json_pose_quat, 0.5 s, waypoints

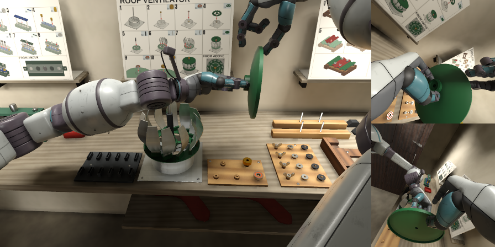R 849 -161 399, -8 25 -96, -17 95 26, 25, tips 21 26 153, 22 89 155, 9 54 92. L 835 -139 290, 24 -97 0, -91 -22 34, 21, tips 21 -30 153, 22 -87 155, 9 -56 79. Base. Camera 196 -264 574, 75 36 -55, 41 -91 -3
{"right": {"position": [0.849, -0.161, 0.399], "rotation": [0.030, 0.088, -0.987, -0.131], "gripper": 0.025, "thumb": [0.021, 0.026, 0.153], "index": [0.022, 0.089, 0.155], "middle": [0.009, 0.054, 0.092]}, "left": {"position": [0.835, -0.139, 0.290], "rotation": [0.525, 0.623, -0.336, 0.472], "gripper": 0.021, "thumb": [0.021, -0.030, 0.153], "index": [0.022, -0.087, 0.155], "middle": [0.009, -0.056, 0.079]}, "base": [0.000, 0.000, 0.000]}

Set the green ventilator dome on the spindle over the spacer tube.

{"right": {"position": [0.857, -0.203, 0.433], "rotation": [-0.026, 0.126, -0.986, -0.106], "thumb": [0.021, 0.027, 0.153]}, "left": {"position": [0.835, -0.140, 0.290], "gripper": 0.006, "thumb": [0.024, -0.051, 0.148], "index": [0.025, -0.066, 0.150], "middle": [0.009, -0.056, 0.078]}}
